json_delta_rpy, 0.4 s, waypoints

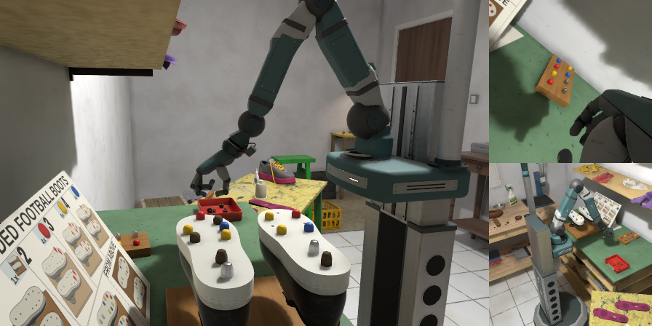R 498 -64 125, 0 0 -100, 99 -17 0, 12, tips 17 28 107, 17 66 108, 6 43 74. Base. Camera 637 882 409, -24 -95 -19, -97 24 1

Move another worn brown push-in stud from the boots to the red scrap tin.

{"arm": {"position": {"x": 30.8, "y": 144.7, "z": 54.7}, "rotation": {"roll": 0.5, "pitch": 0.1, "yaw": 17.7}, "thumb": {"thumb_x": 0.0, "thumb_y": -0.1, "thumb_z": 0.0}, "index": {"index_x": -0.1, "index_y": -0.2, "index_z": 0.0}, "middle": {"middle_x": -0.3, "middle_y": -0.1, "middle_z": -0.6}}}
